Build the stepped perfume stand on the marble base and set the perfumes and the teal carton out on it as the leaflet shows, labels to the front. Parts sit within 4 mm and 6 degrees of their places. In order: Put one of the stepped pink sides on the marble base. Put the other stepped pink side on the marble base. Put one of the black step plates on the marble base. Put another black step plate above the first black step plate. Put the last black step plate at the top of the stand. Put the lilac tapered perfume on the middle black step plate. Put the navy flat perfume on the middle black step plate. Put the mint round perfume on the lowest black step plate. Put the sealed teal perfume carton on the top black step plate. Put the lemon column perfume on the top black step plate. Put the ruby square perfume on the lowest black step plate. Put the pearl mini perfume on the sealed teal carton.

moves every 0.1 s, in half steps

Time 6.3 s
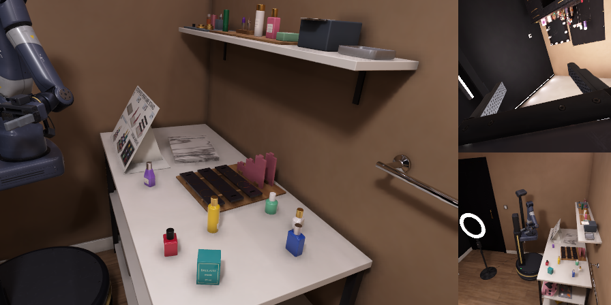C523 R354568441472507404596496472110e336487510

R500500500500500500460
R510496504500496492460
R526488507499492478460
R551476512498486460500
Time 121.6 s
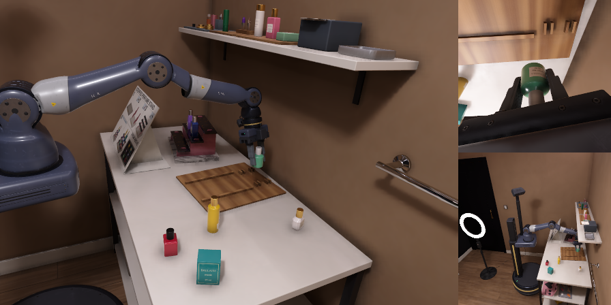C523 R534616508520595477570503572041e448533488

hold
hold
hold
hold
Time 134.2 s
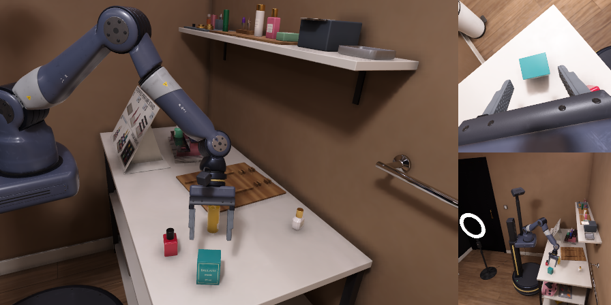C523 R497623409501587450400497494080e443505444

hold
hold
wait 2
R498498502
R499500504
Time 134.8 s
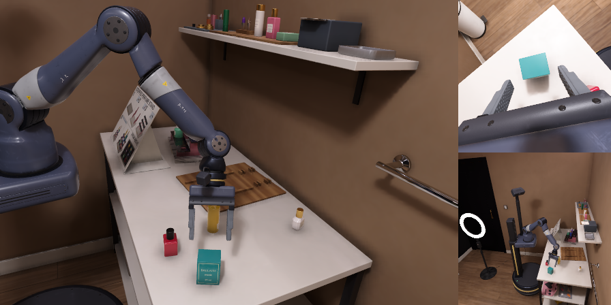C523 R497623410501587450400498494080e443505444

hold
hold
hold
R500494498500486500500
R501490496502470500500
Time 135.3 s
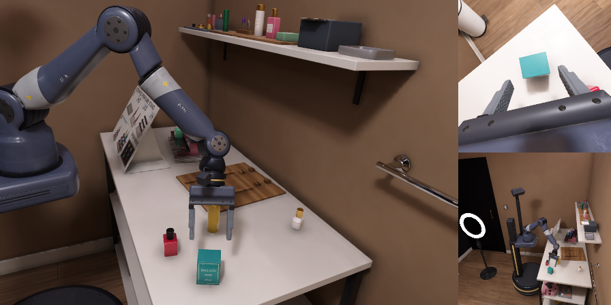C523 R497623410503587451401497489080e443504444

R505484493502450500500
R507480493502436502500
R507478493502428502500
R507476493502426502500
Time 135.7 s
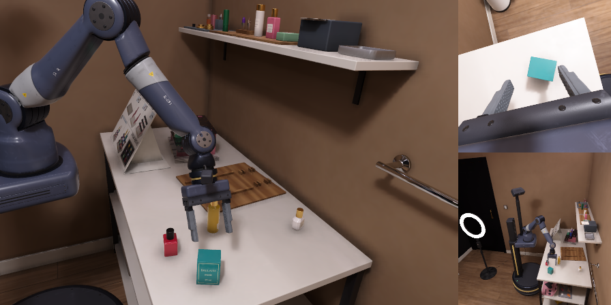C523 R499620409520588457411497454080e437497441

R505480493502434500500
R503484495502442500500
R501486496502452502500
R501488496500462502500
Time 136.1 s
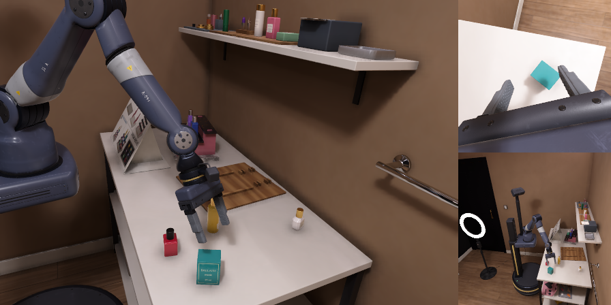C523 R500616407537589475445499416080e431493435

R502492498500468500500
R500492498500468500500
R499492496500470502500
R500492498500470502500
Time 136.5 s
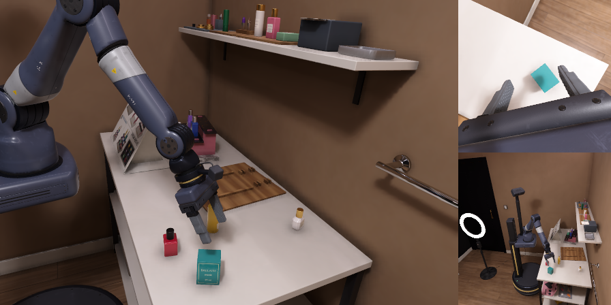C523 R500614407541590485466499406080e429491432

R502492498500468502500
R499492496500464500500
R499494494500456500500
R501494492500448502500
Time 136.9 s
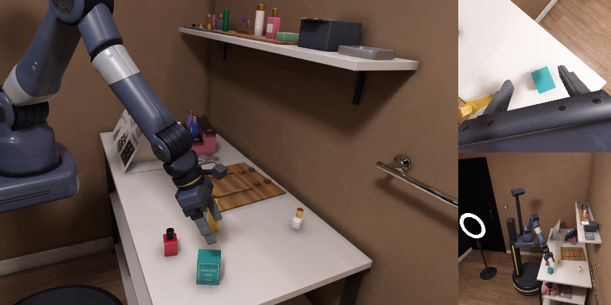C523 R501613406543590497493500400080e427491427

R500498488500438502500
R498504486500430502500
R498510486500424502500
R496514489498422500500
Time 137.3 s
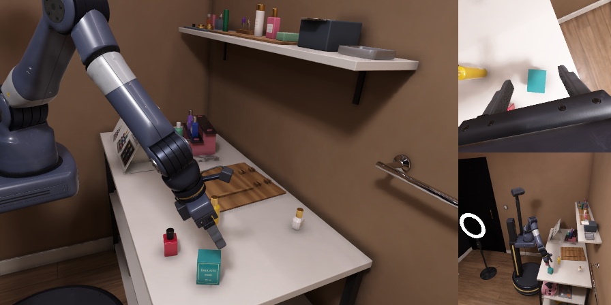C523 R501614403538591519542502409080e428496419

R494518489498420500500
R492520489498420502500
R492520491498422502500
R492520491498422500500
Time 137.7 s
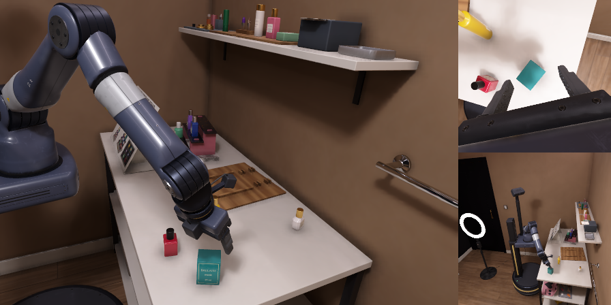C523 R499618401520591537586502449080e433507412

R492520489498426500500
R492520489498432500500
R493514493498450500500
R493508497498468500500
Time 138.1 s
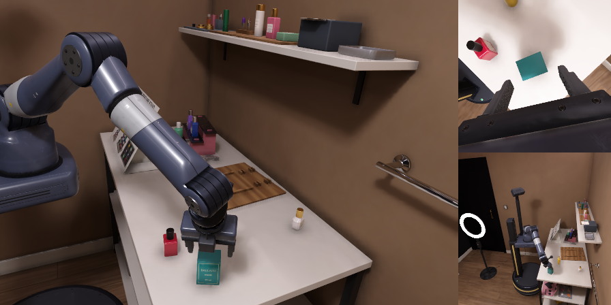C523 R498622398500591542600502496080e439518409

R496502499500484500500
hold
hold
R498500502
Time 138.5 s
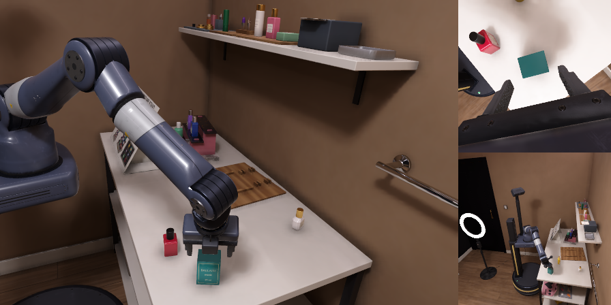C523 R498622398497591542600502503080e440519409

R498502502
R497514509
R497530517
R498538521
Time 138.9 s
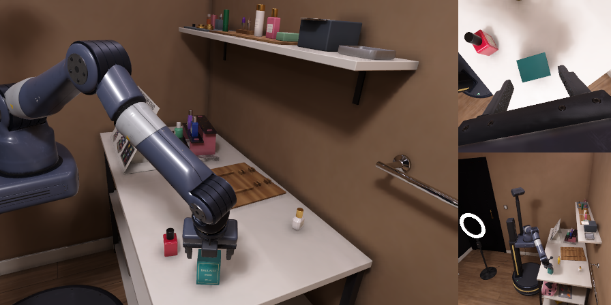C523 R497627400497591542600502503080e440521410

R498540521
R498540521
R497538519
R499532516498500498500
